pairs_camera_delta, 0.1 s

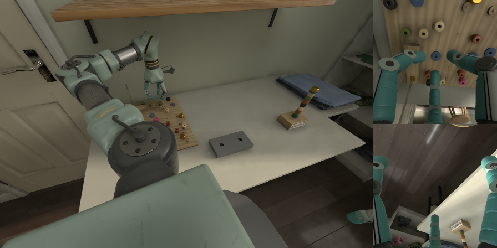R 409 188 266, 0 70 72, -38 -66 64, 142, tips 0 -82 147, 71 41 147, -71 41 147. L -148 -147 731, 1 70 71, 82 40 -40, 35, tips 0 29 147, 21 -12 147, -21 -12 147. Base. Head 67 46. Camera 550, 0 -69 -72

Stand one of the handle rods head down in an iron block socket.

R: position x=+0 y=+0 z=+0 | L: position x=-29 y=-12 z=+16 rotation rx=+0.3 ry=-0.2 rz=+0.2 grip=-16 thumb thumb_x=+0 thumb_y=-5 thumb_z=-1 index index_x=-7 index_y=+4 index_z=-3 middle middle_x=+7 middle_y=+4 middle_z=-3 | base forward=+0 left=+0 turn_left=+0.0 | head pan=-0.1 tilt=+0.0
